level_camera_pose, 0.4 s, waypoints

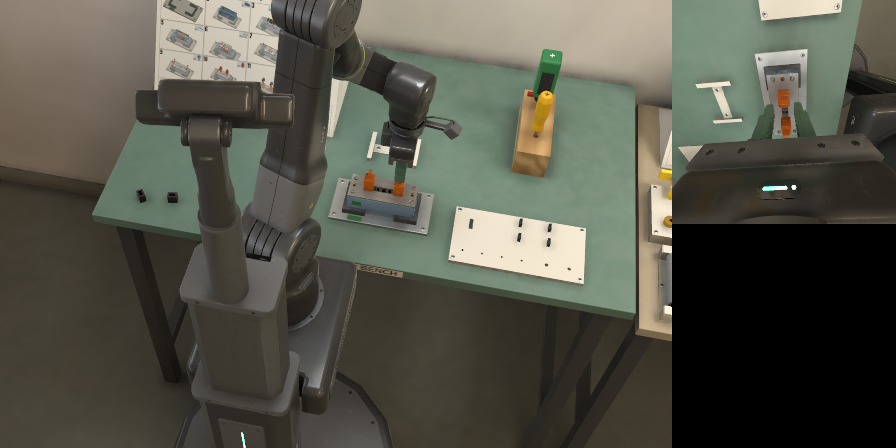R 154 1300 1101, 0 100 0, -20 0 -98, 28. Base. Camera 1432, 1 80 60, 100 -2 0
R538825525500600500480500402028 B500500500

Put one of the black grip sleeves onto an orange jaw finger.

R505825532500600500497500400034
